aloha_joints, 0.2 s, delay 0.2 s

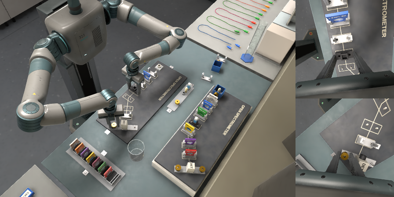R joints 105 48 -119 126 -92 70 -60, 487 -240 26, 0 0 -100, 70 72 0, 34. L joints 77 18 -85 126 80 -98 16, 418 15 26, 0 1 -100, 100 0 0, 63. Torso joints 749. Base. Camera 1043 -646 1243, -35 45 -82, 78 62 0
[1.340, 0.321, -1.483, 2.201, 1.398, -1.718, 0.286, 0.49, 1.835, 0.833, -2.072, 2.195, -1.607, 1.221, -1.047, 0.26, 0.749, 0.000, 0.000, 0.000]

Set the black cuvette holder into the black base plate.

[1.339, 0.322, -1.502, 2.197, 1.385, -1.702, 0.283, 0.45, 1.839, 0.827, -2.081, 2.189, -1.598, 1.219, -1.678, 0.26, 0.749, 0.000, 0.000, 0.000]
